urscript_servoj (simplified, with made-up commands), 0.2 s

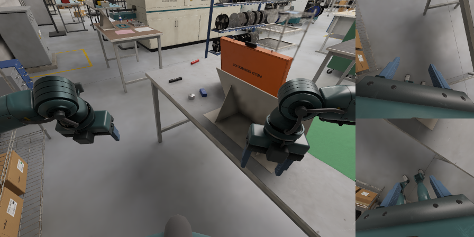R joints 106 58 -108 127 -86 82 -97, 359 -218 192, 0 -1 -100, -29 -96 1, 75. L joints 76 58 -73 127 -115 90 70, 442 224 212, 40 3 -92, 8 -100 0, 76. Torso joints 444. Base. Head 0 40. Camera 114 1 561, 77 0 -64, 0 -100 0
right: servoj([1.8551, 1.0126, -1.8930, 2.2079, -1.4967, 1.4257, -1.6850])
right: rq_move(81)
left: servoj([1.3201, 1.0191, -1.2715, 2.2080, -2.0111, 1.5764, 1.2169])
left: rq_move(80)
set_torso([0.444])
set_base([0.000, 0.000, 0.0000])
set_head([0.0017, 0.6991])

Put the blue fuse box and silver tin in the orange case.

right: servoj([1.8550, 1.0108, -1.8929, 2.2071, -1.4961, 1.4263, -1.6842])
left: servoj([1.3195, 1.0205, -1.2713, 2.2081, -2.0111, 1.5747, 1.2160])
set_base([0.020, 0.028, -0.0547])
set_head([-0.0001, 0.6992])
